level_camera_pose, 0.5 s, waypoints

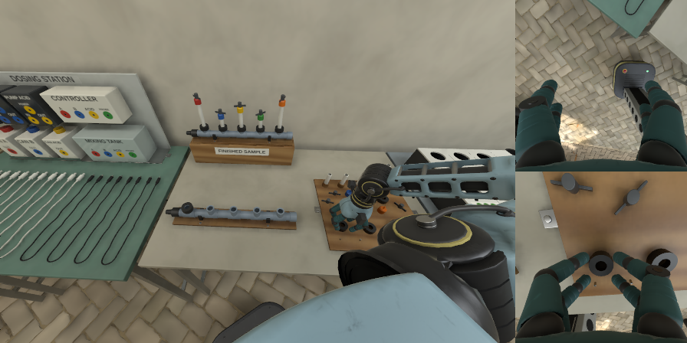R 292 552 277, 0 100 0, 99 0 -12, 30, tips 18 -23 131, 19 23 131, -19 23 131, -19 -23 131. L -463 321 -23, 0 100 0, 87 0 49, 112, tips 19 66 131, 19 -66 131, -19 -66 131, -19 66 131. Base. Head -29 47. Camera 1389, 0 73 68, 100 0 0
R573638319500600500599500488030t500500500i500500500m500500500r500500500 L384580244500600500587500549112t500500500i500500500m500500500r500500500 B500500500 E500500

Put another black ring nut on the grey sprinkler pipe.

R573641319500600500599500488023t500505500i500495500m500494500r500506500
